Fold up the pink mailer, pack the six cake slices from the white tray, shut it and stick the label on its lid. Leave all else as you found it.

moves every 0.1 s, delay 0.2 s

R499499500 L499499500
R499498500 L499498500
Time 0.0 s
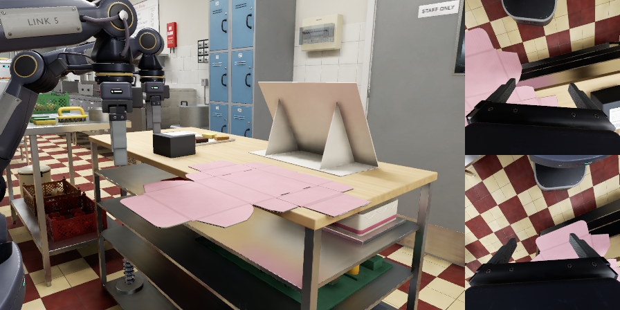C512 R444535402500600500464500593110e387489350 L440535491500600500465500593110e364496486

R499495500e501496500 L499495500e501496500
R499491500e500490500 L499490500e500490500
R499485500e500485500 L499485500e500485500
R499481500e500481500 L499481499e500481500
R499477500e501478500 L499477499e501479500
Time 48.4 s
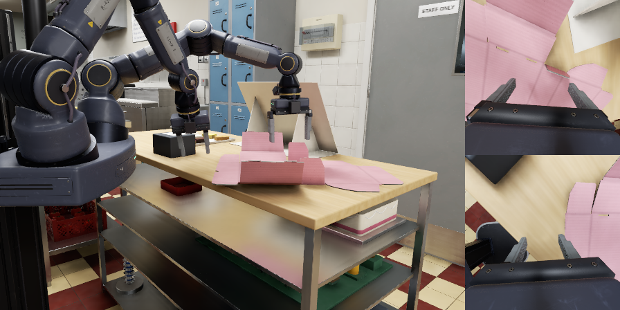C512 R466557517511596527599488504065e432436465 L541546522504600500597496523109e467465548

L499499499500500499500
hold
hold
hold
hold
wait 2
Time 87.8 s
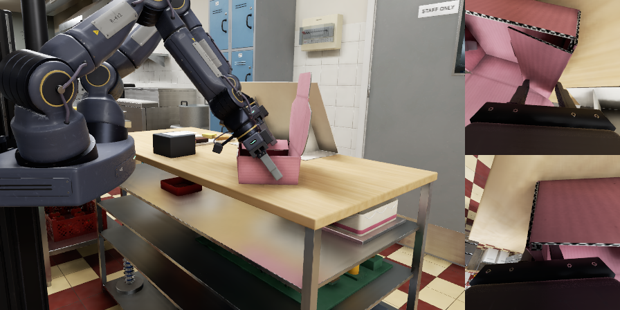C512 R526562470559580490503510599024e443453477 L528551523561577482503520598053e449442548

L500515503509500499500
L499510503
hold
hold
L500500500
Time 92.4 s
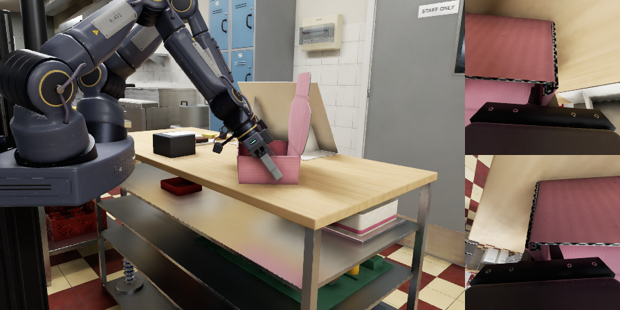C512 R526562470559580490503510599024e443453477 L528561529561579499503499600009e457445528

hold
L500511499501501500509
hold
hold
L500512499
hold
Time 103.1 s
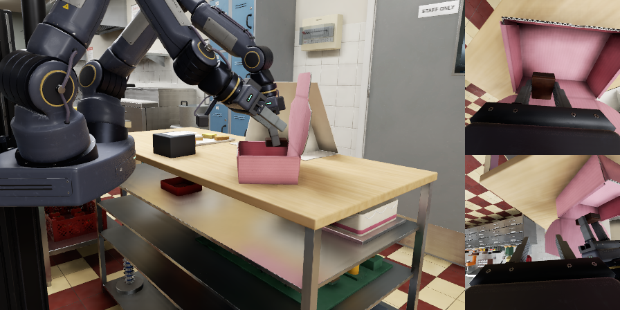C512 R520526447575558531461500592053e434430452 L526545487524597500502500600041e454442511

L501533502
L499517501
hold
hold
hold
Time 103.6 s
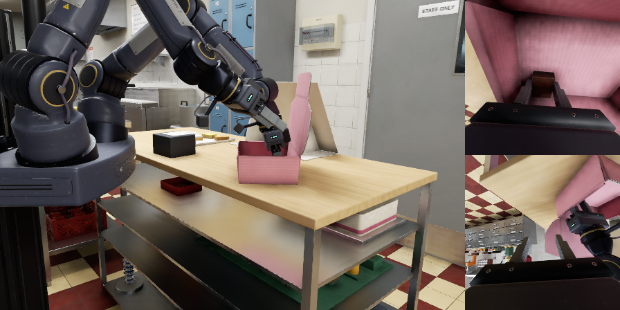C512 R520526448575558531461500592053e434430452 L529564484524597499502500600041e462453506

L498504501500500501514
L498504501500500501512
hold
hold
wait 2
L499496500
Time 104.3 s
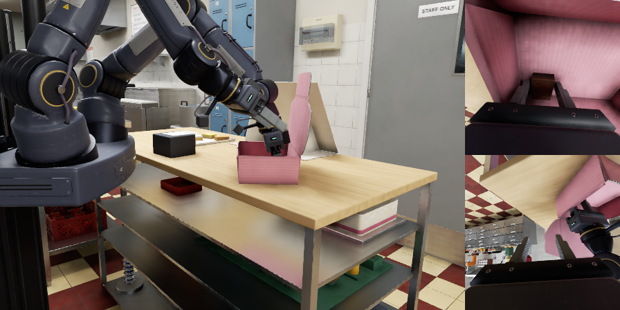C512 R521526448575558531461500592053e434430452 L529565485524597500502500600053e462454506

L499485500
L499472499
L496455499
L492445503
L490450523
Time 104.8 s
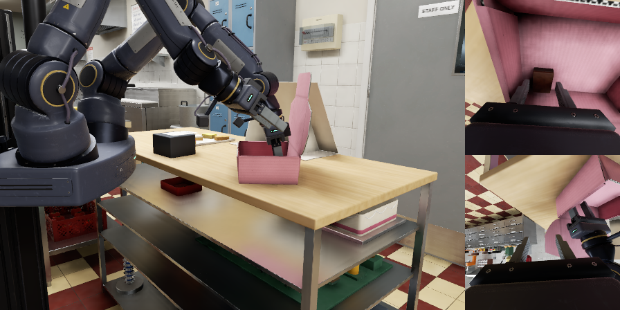C512 R521526448575558531461500592053e434430452 L529558484524597499502500600053e460451507

L490466546
L493484564
L495494570
L495499572
L495499573
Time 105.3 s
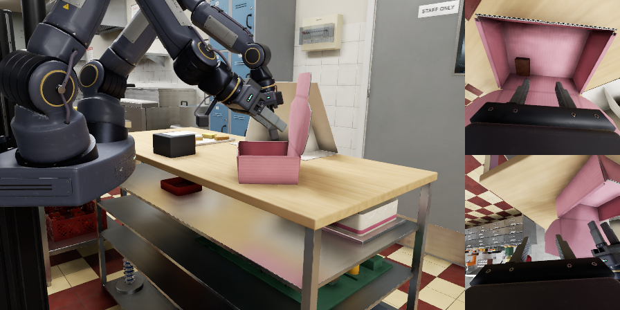C512 R520526448575558532461500592053e434430452 L525540504524597499502500600053e450438521

L495500574
L495500570
L488500568501496500500
L478500566501492500500
L464501558500485500500
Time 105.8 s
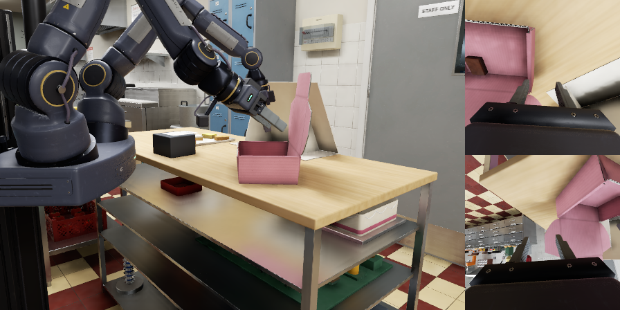C512 R520526448575558531461500592053e434430452 L524540541524597499502500600053e446437541

L452502554500480500500
L448502548500477500500
L445502549501476500500
L446503549500476500500
L445503550500477500500
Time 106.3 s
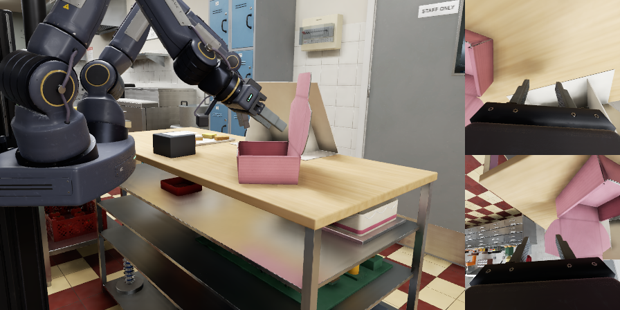C512 R520526448575558531461500592053e434430452 L503541570523597507471500596053e434433552

L447503549500477500500
L445502550501476501500
L445502549501477501500
L445503549500477500500
L447503548500477500500
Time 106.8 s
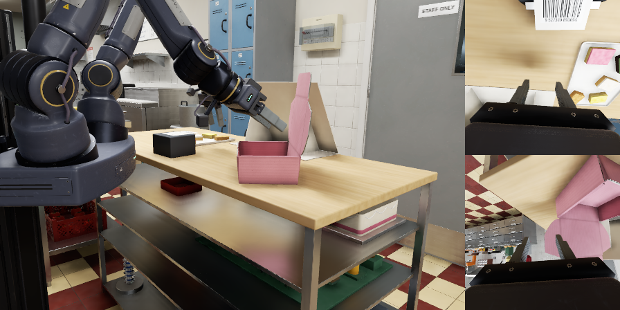C512 R520526448575558531461500592053e434430452 L476543596518597516435500576053e422429556

L446503550500476500500
L447502548500477500500
L447503548500477500500
L455507540501481501500
L464513532501484501500
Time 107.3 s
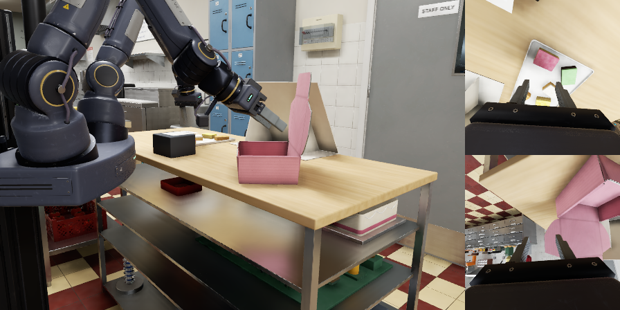C512 R520526448575558531461500592053e434430452 L449545622511597521410501543053e416430562

L479519518501491500500
L490522507
L497516501
hold
L500500499500500500500
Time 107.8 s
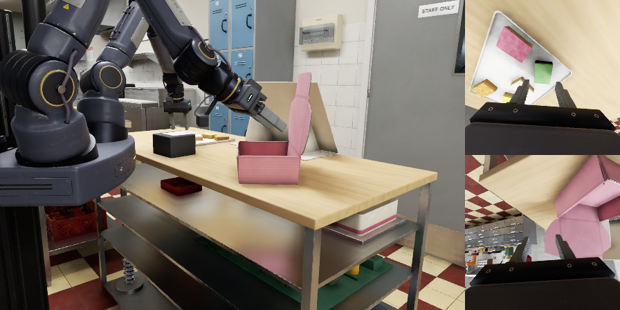C512 R520526448575558531461500592053e434430452 L437554634506597523403500525053e418437571

hold
hold
hold
L499508496500501500500
L499518494
L499524495500501500500
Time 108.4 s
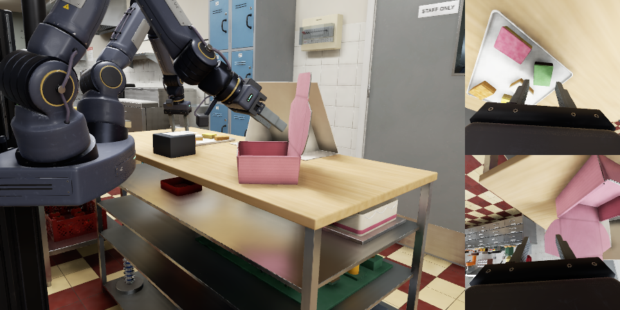C512 R520526448575558531461500592053e434430452 L437555634506597523403500526053e419438572

L499522498
L499514499
hold
hold
hold
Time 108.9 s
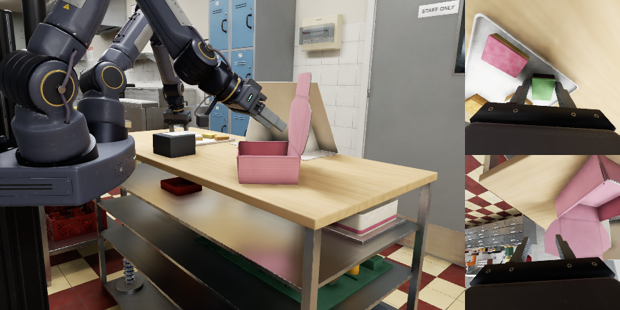C512 R520526448575558531461501592053e434430452 L437565633506597523404500527053e422443577

L499499499500500500485
hold
hold
hold
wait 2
L500492499
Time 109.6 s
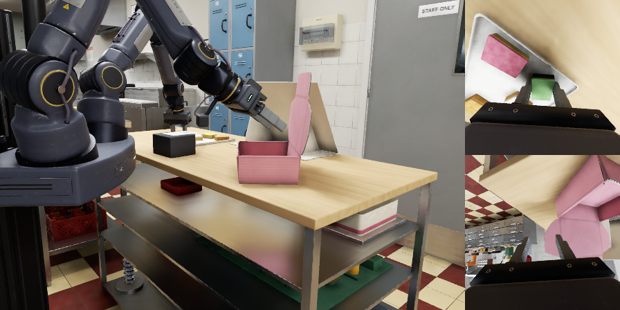C512 R520526448575558531461500592053e434430452 L437565633506597523404500527041e422443577

L500480499
L503468495500502500500
L509460487500506500500
L520464473500513500500
L533475458500521500500
L542485447500527500500
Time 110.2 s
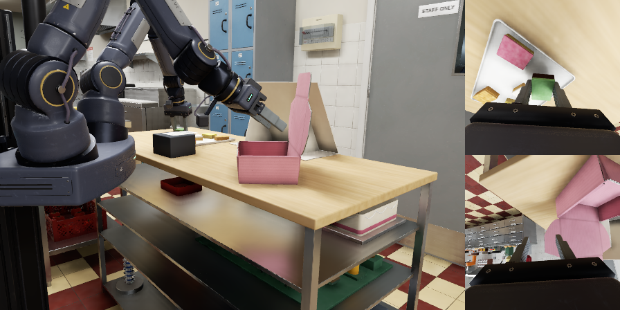C512 R520526448575558531461501592053e434430452 L439554631507597523405500530041e419436570

L545489443500530500500
L544490444500529500500
L544491444500529500500
L545491443500529499500
L545491444499528499500
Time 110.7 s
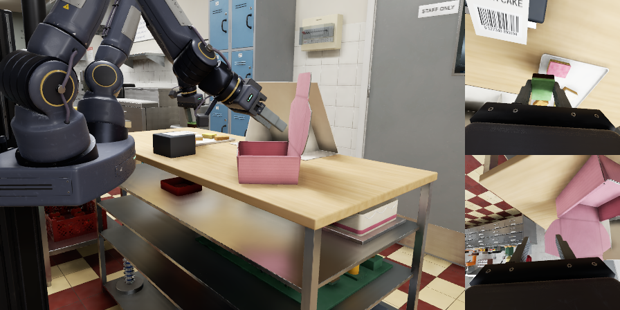C512 R520526448575558531461500592053e434430452 L459545606516597518428499569041e414428559

L545490442499529500500
L545490443500529500500
L544491443500529500500
L542491445500528500500
L537493448500522500500
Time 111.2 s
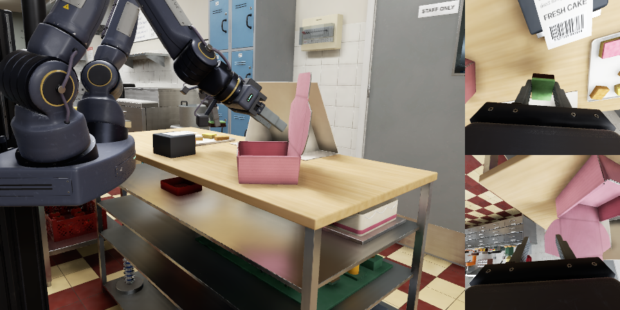C512 R520526448575558531461500592053e434430452 L481541577522597507471500596041e417427554

L534495449499512499500
L533498444499505499500
L533499439
L533499438
L534499436
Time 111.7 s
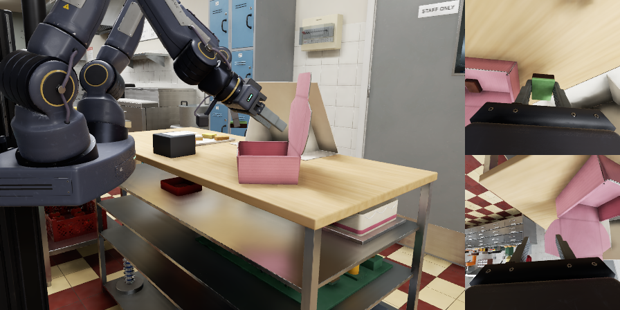C512 R520526448575558531461501592053e434430452 L501538549524597499502500600041e428429549

L534500435
L534500435
L534507439
L532520448
L528537463
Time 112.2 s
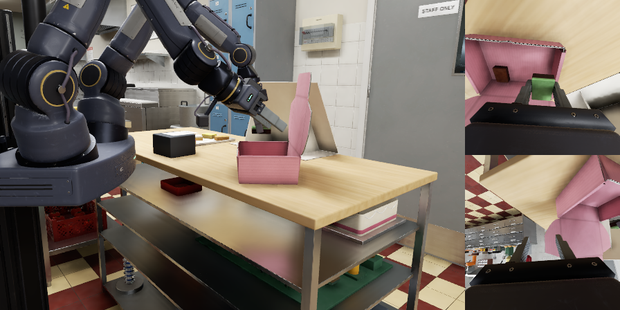C512 R520526448575558531461500592053e434430452 L518539516523597500502500600041e444434531

L520550483
L512551496
L505542501
L501525502
L499511501
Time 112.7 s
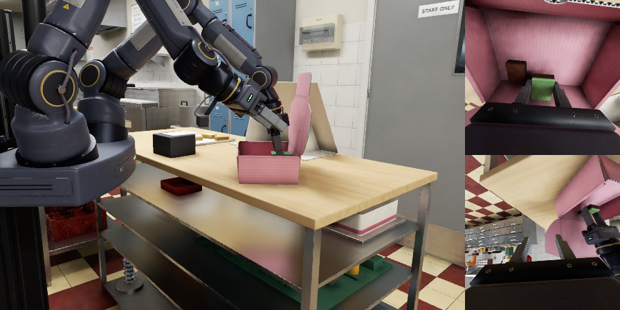C512 R521526448575558531461500592053e434430452 L530558500523597500502500600041e460449518

L499502501
hold
hold
hold
hold
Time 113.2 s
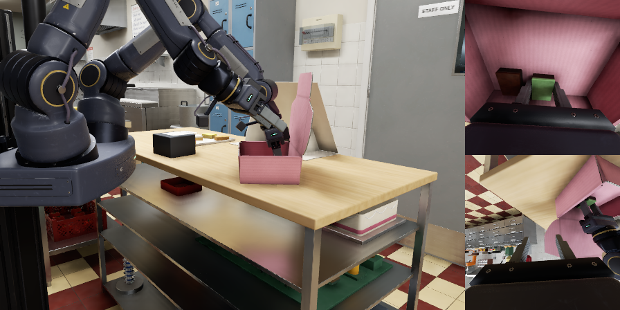C512 R520526448575558531461500592053e434430452 L531565500524597499502500600041e463453517

L499499501
hold
hold
hold
L499499500500500500512
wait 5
L499493500
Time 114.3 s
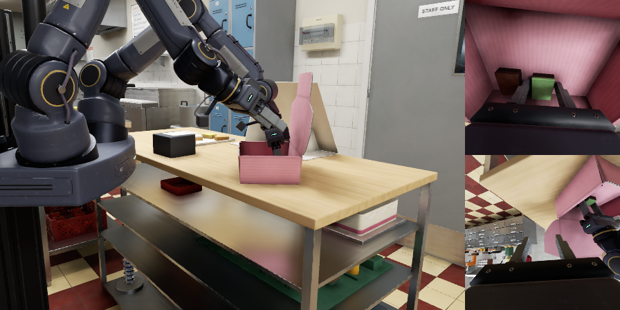C512 R520526448575558531461500592053e434430452 L531565500524597499502500600053e463453518

L499482500
L497466500
L493452500
L489449510
L488456530
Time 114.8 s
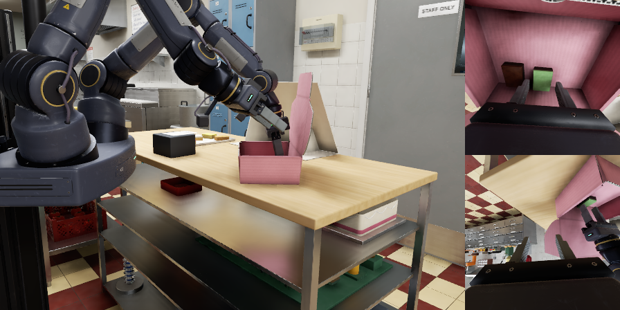C512 R521526448575558531461500592053e434430452 L530555501524597499502500600053e460449519

L489473550
L493487563
L494498568
L495500572
L490500570501501500500
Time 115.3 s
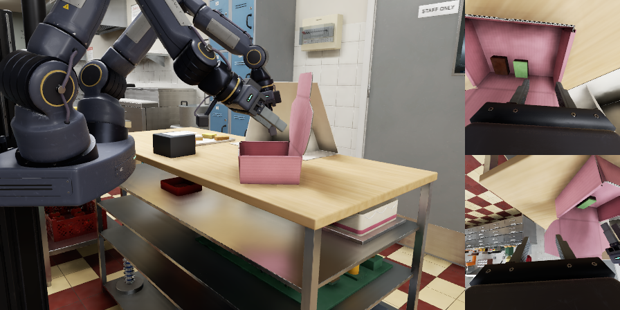C512 R520526448575558531461500592053e434430452 L526540521524597499502500600053e449438532

L484500565501503500500
L472501560500507500500
L459502552500512500500
L449502548500515500500
L445502545500517500500
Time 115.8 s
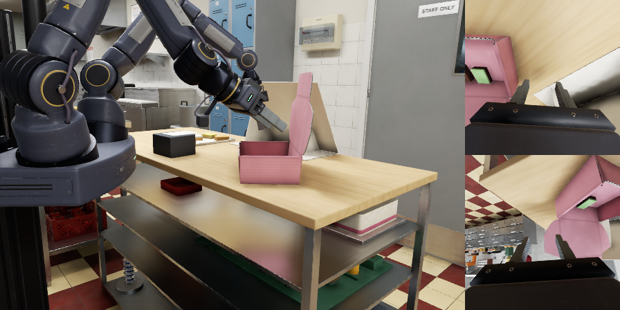C512 R521526448575558531461500592053e434430452 L518541555524597498509500600053e442438551

L445503544500517500500
L444504544500517500500
L445504543500517500500
L445503542500517500500
L445503543501517500500
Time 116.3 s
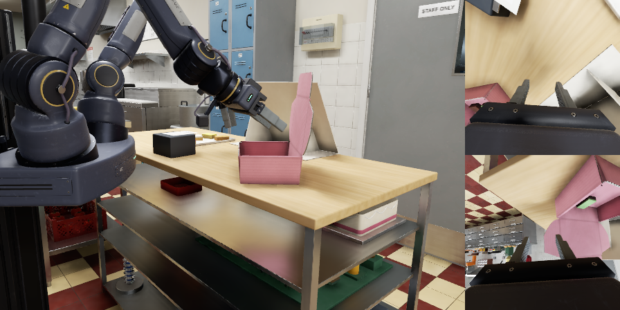C512 R520526448575558531461500592053e434430452 L491543579522597491537500593053e423434565

L444503544501517500500
L445503543500517500500
L445503543500517500500
L450506539500516501500
L457512533501514501500
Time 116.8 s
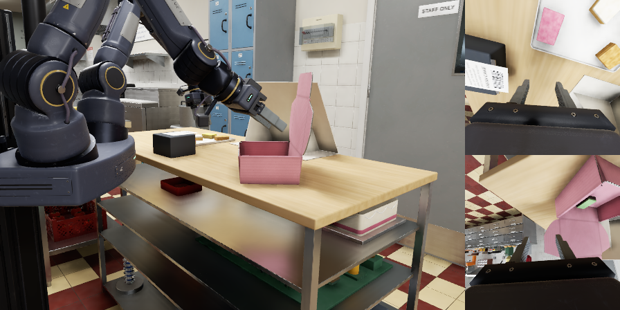C512 R520526448575558531461500592053e434430452 L463545602519597485563500578053e409435572

L469518523501510500500
L484522511
L495519503500501500500
L499510500
hold
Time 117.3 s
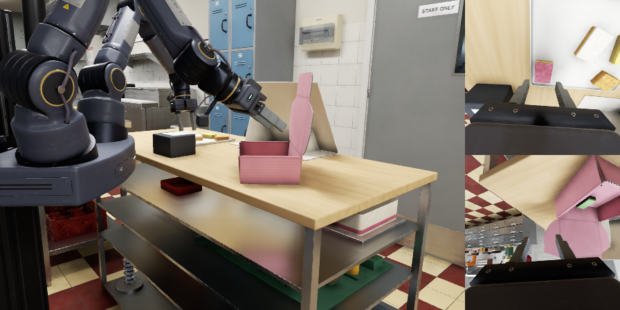C512 R520526448575558531461500592053e434430452 L448553615516597482575500566053e406440579

L499499499
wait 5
L499499498
hold
hold
hold
L499507499
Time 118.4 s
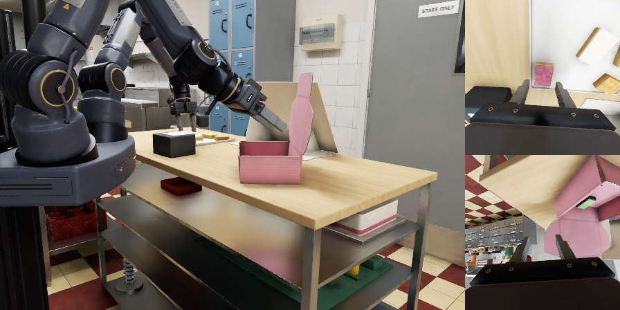C512 R520526448575558531461500592053e434430452 L448555615516597482575500566053e406441581

L499516500
L499521500
L499519500
L499511500
hold
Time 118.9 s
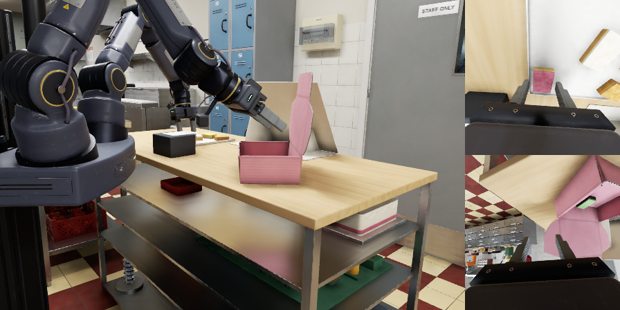C512 R520526448575558531461500592053e434430452 L448561615516597482575500566053e407445584

hold
L499499499500500500485
hold
hold
hold
L500497499
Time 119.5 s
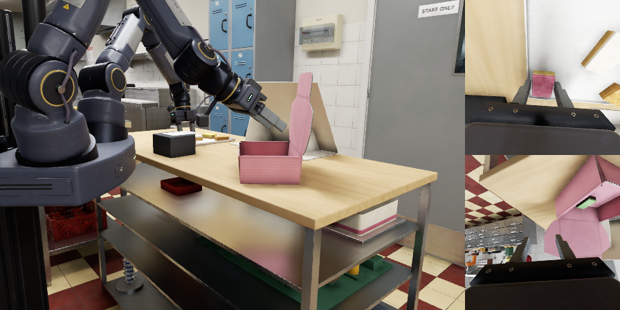C512 R520526448575558531461500592053e434430452 L448563615516597482575500566042e408446585

L500487498
L501476497
L508466490501496500500
L517462480500492500500
L530470466500486500500
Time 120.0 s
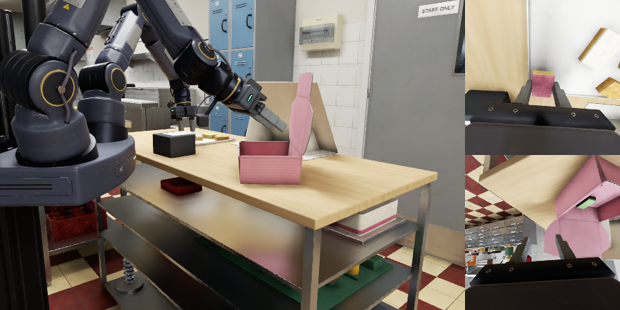C512 R520526448575558531461501592053e434430452 L448557615516597482575500566041e407444583

L541480455500481500500
L546487449500479500500
L547488448500478500500
L545489449500478500500
L547489448499478499500
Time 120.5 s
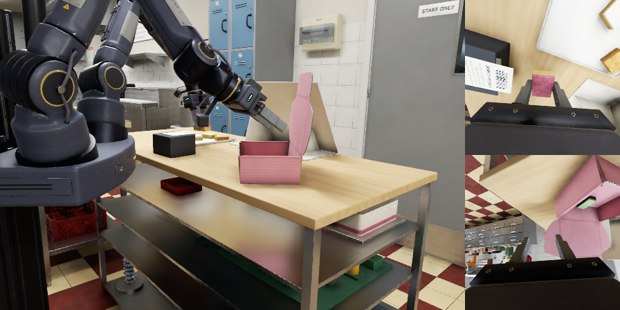C512 R521526448575558531461500592053e434430452 L467545595520597488553500585041e409433570

L547489448499478499500
L546489450500478500500
L545489449500479500500
L542491451500481499500
L539493450500487499500
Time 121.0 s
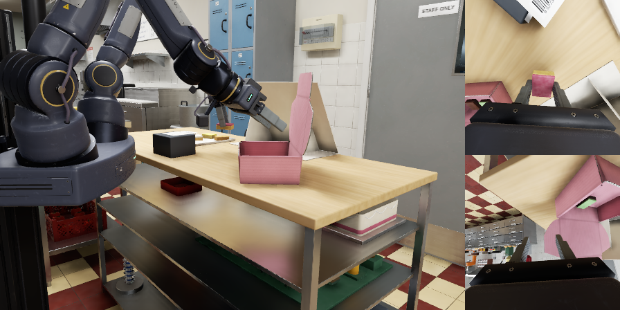C512 R520526448575558531461501592053e434430452 L490540569523597496517500599041e418430561

L538496448
L538498445
L537499443
L539499440
L537502444
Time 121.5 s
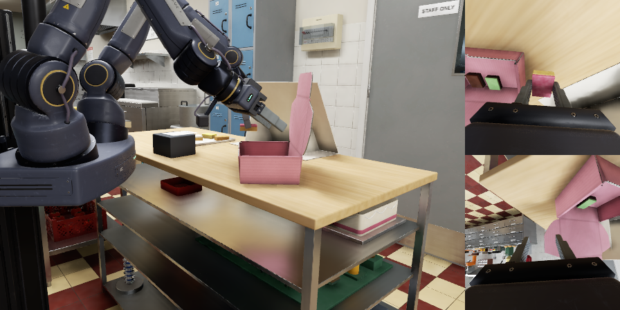C512 R520526448575558531461500592053e434430452 L511538542524597500502500600041e434432549

L536514450
L533529459
L525544475
L516550491
L507543501
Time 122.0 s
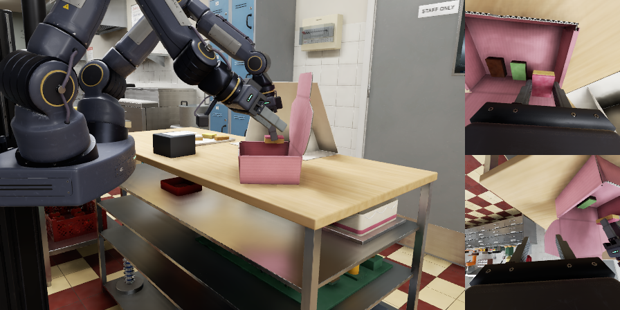C512 R520526448575558531461500592053e434430452 L529546516523597500502499600041e452441533

L502532502
L499517501
hold
hold
hold
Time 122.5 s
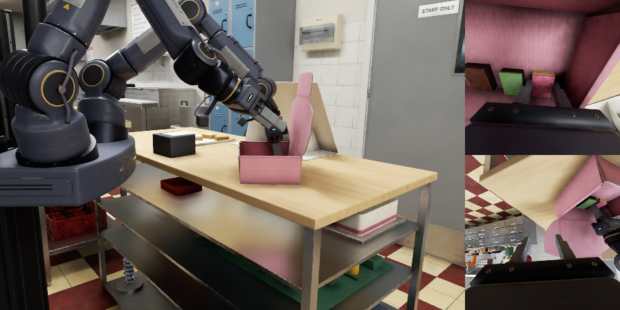C512 R520526448575558531461500592053e434430452 L532563515524597500502500600041e463452530

hold
hold
hold
L499499501
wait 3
L499500500500499500512
hold
L499499499500500500500
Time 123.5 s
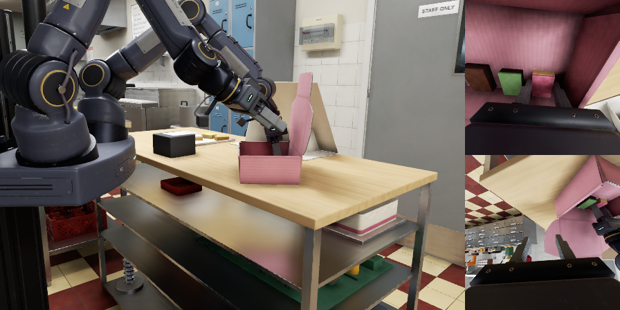C512 R520526448575558531461500592053e434430452 L532563516524597500502500600041e463452530

hold
hold
hold
L499493500
L499482500
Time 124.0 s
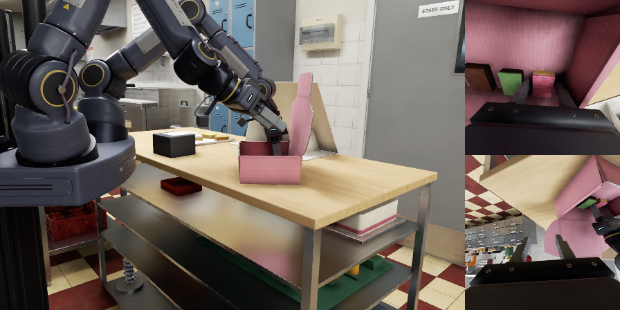C512 R520526448575558531461500592053e434430452 L532563516524597500502500600053e463452530

L497467500
L492453500
L488451511
L485461531
L487475551
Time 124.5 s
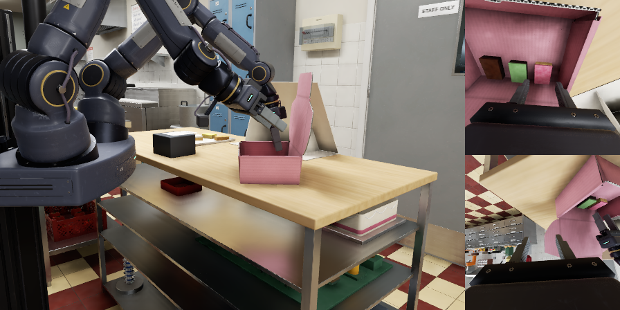C512 R521526448575558531461500592053e434430452 L530549516524597500502500600053e457445531

L489489563
L489497568
L487500566500499500500
L482501564500497500500
L476502563500494500500
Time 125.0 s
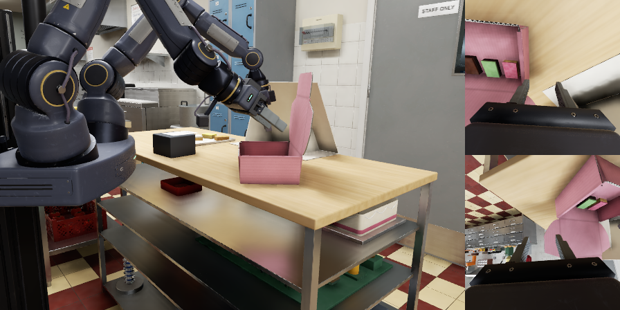C512 R521526448575558531461500592053e434430452 L524540544524597500502500600053e446439546

L472503562500493500500
L470503561500493500500
L469503562501493500500
L469503561501493500500
L469503562501493500500
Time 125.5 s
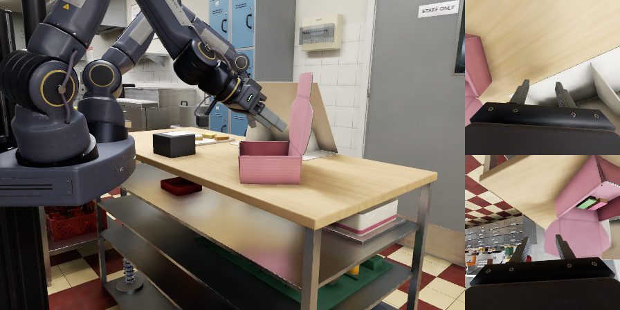C512 R520526448575558531461500592053e434430452 L512542577524597501492501600053e437439560

L469503561500493500500
L469503560500493500500
L469503561500493500500
L469503562501493500500
L470503559501493500500
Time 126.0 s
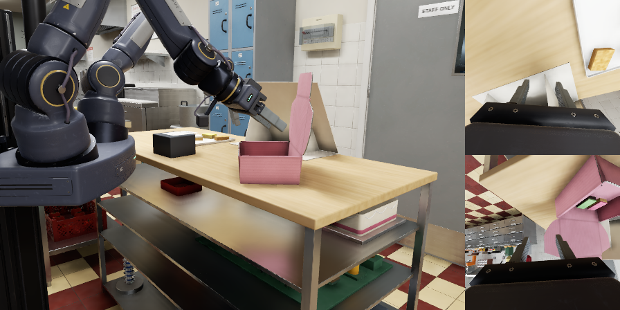C512 R520526448575558531461500592053e434430452 L497544609523597505479500598053e429441571

L472506555500493500500
L474511551500494500500
L481518536500496500500
L490522518
L497518504501499500500
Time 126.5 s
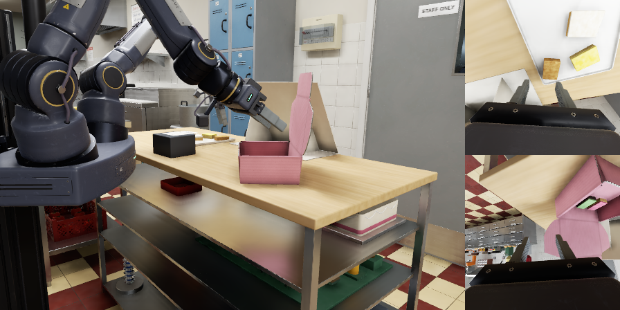C512 R520526448575558531461500592053e434430452 L484548638523597507469500595053e426450582

L499509499
hold
L499499499
hold
hold
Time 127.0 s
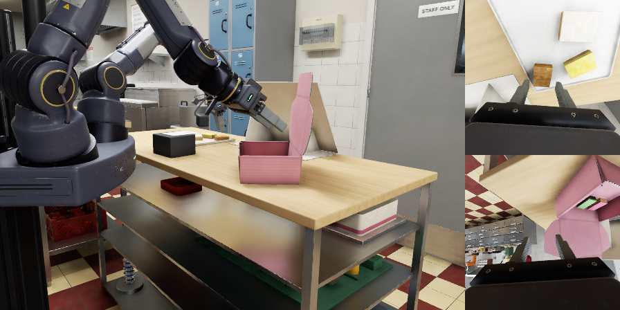C512 R520526448575558531461500592053e434430451 L482555641522597508467500594053e427455585

hold
hold
L499498498
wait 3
L500508498
L500517498
L500522498
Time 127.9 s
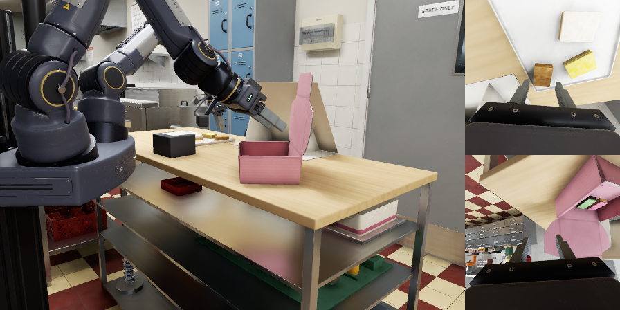C512 R520526448575558531461500592053e434430452 L482555641522597508467500595053e427455585

L500518499
L499510499
hold
hold
hold
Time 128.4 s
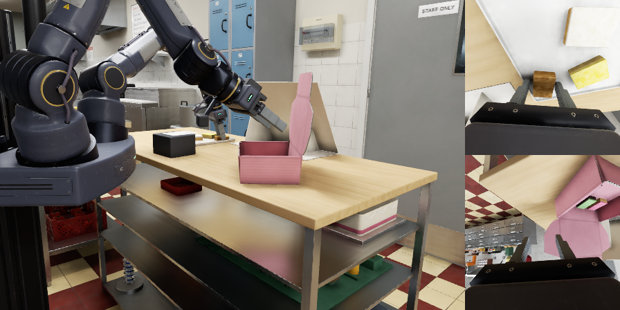C512 R520526448575558531461500592053e434430452 L483563640522597508467500595053e429459587

L500499499500499500485
hold
hold
hold
hold
hold
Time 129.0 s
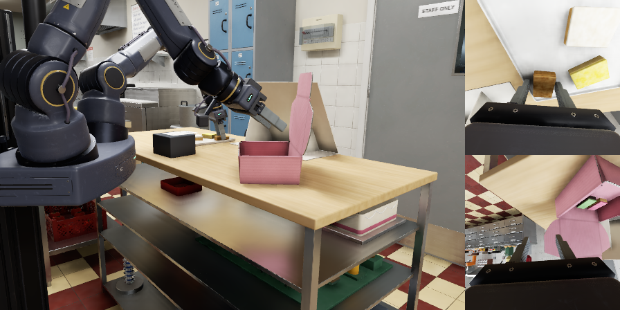C512 R520526448575558531461500592053e434430452 L483563640522597508466500594045e429459587

L499496499
L499487499
L500475496
L504464485500502500500
L509461470500504500500
